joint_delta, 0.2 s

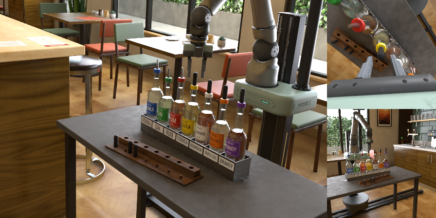R joints 2 16 6 112 -2 52 -47, 489 27 337, 0 0 -100, -79 61 0, 42. Torso joints 589. Base. Camera 1641 1233 749, -60 -73 -32, -78 62 6

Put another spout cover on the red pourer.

R478532506443494525528492 B500500500
